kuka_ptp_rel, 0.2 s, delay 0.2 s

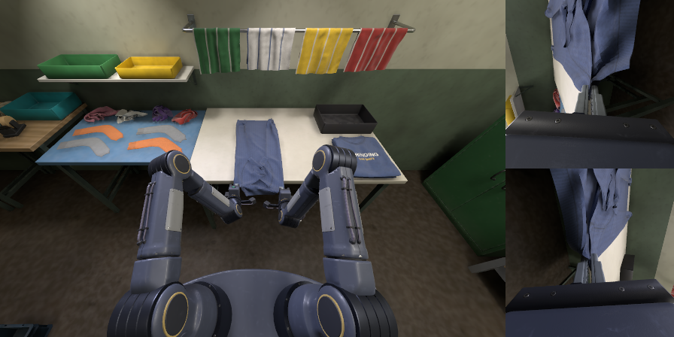R joints -2 72 -6 111 8 -69 -105, 567 -147 819, 90 -1 -44, 44 -1 90, 5. L joints 2 77 10 104 13 -69 -122, 588 85 819, 90 -1 -43, -43 1 -90, 4. Torso joints 568. Base. Head 0 49. Camera 52 0 1579, 66 0 -75, 0 -100 0

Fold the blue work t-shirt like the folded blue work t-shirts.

R: PTP_REL {A1 0.10, A2 0.47, A3 -0.03, A4 -0.32, A5 -0.09, A6 -0.15, A7 0.05}
L: PTP_REL {A1 -6.92, A2 0.04, A3 -7.70, A4 -0.30, A5 1.92, A6 1.80, A7 7.92}
L: GRIP(4.4)
SET_torso({t1 2.7})
